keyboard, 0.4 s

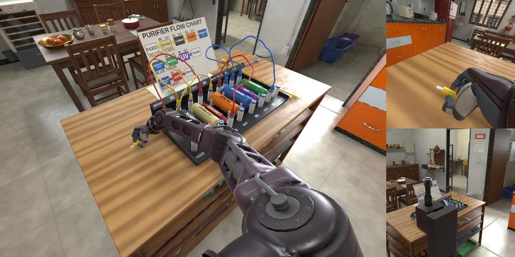R -232 580 467, -32 87 -37, -73 2 69, 2, tips 15 28 90, 15 48 91, 6 36 55, -8 33 51, -18 33 46. Base. Head -41 46. Camera 609, 0 72 70, 100 0 0

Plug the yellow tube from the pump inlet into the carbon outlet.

> r4 w1 x2 middle 0 1 -1 ring 0 1 -2 little 0 1 -2
